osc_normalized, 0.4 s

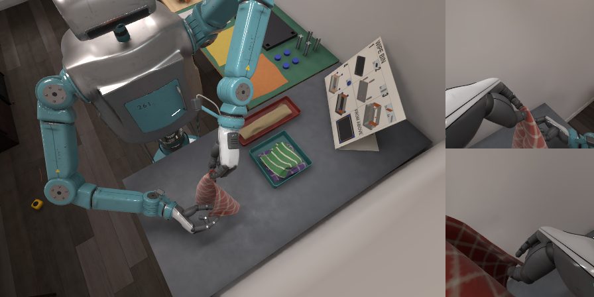R 546 -20 953, 23 97 -3, 97 -23 0, 14, tips 15 26 125, 16 67 126, 6 43 74. L 495 25 1174, -4 -54 -84, -99 14 -5, 0, tips 14 -44 123, 17 -53 125, 6 -45 63. Base. Camera 719 -42 1781, -40 19 -90, 52 86 -5

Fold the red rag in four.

[0.006, 0.001, 0.000, 0.000, 0.000, 0.000, 0.77, -0.001, 0.019, -0.007, 0.001, -0.017, -0.006, 0.000, 0.000, 0.000, 0.000, 0.000, 0.000, 0.000, 0.000, 0.000, 1.00, 0.000, 0.000, 0.000, 0.000, 0.000, 0.000, 0.000, 0.000, 0.000, 0.000, 0.000, 0.000]
